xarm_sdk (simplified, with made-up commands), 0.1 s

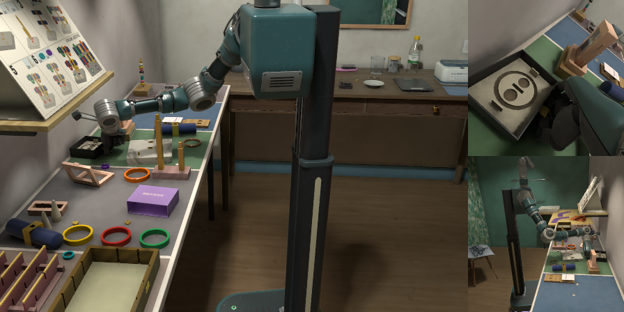R 546 -347 -4, 11 -2 -99, -12 -99 0, 8, tips 18 30 106, 18 62 108, 7 43 69, -10 41 61, -22 40 55. Base. Camera 304 1243 707, -12 -90 -42, -99 13 0
arm.set_servo_cartesian([546.3, -347.3, -4.2, 179.9, -6.5, -6.8])
arm.set_gripper_position(69)
arm.move_thumb(17.6, 29.9, 106.4)
arm.move_index(17.8, 61.9, 108.0)
arm.move_middle(6.6, 43.5, 68.6)
arm.move_ring(-9.6, 40.8, 61.3)
arm.move_little(-21.6, 40.1, 55.1)
base.move(0.0, 0.0, 0.0)

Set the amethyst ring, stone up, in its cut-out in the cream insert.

arm.set_servo_cartesian([543.4, -347.7, -2.2, 179.9, -6.4, -7.3])
arm.set_gripper_position(40)
arm.move_thumb(17.3, 31.4, 105.3)
arm.move_index(18.0, 58.2, 106.7)
arm.move_middle(6.6, 43.4, 68.1)
arm.move_ring(-9.8, 40.4, 61.7)
arm.move_little(-21.3, 40.2, 54.7)
